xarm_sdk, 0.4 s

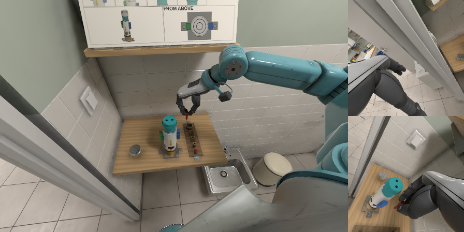R 418 -250 267, 0 0 -100, 73 68 0, 5, tips 15 34 124, 21 55 126, 4 53 125. L 284 292 508, 0 0 -100, -100 0 0, 96, tips 15 12 123, 21 -106 124, 4 -106 125. Base. Head -28 45. Camera 126 -39 604, 62 -33 -71, -47 -88 0
right.set_servo_cartesian([417.5, -250.0, 267.3, 179.9, -0.2, 132.8])
right.set_gripper_position(45)
right.move_thumb(14.8, 33.7, 124.2)
right.move_index(21.4, 54.6, 126.1)
right.move_middle(4.0, 53.0, 124.9)
left.set_servo_cartesian([284.0, 292.4, 508.5, -180.0, 0.1, -90.0])
left.set_gripper_position(850)
left.move_thumb(15.2, 12.0, 123.1)
left.move_index(21.2, -105.7, 124.2)
left.move_middle(4.1, -106.2, 125.3)
base.move(0.0, 0.0, 0.0)
head.move(-28.3, 45.2)

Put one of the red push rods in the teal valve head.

right.set_servo_cartesian([434.6, -199.4, 292.0, 180.0, -0.1, 123.3])
right.set_gripper_position(0)
right.move_thumb(17.6, 46.7, 120.1)
right.move_index(20.2, 43.5, 121.3)
right.move_middle(4.2, 50.3, 123.6)
left.set_servo_cartesian([284.2, 292.6, 508.5, -180.0, 0.0, -90.0])
base.move(0.1, -0.1, 0.0)
head.move(-28.2, 45.1)
